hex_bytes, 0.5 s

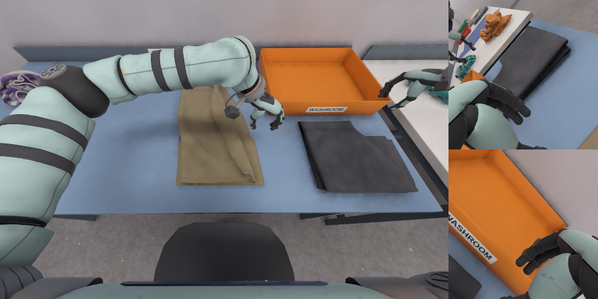R 478 311 335, 0 100 0, 0 0 100, 40, tips 13 13 105, 18 66 106, 3 65 105. L 111 341 265, 0 100 0, -100 0 0, 40, tips 13 -13 105, 18 -66 105, 4 -66 105. Base. Head 0 49. Camera 1274, 0 87 48, 100 0 0

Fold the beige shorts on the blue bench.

80080080080080080082B8008008008008008008008008006F493788E7F780572FA1C8007B97FE80184380480183C802800800800800800
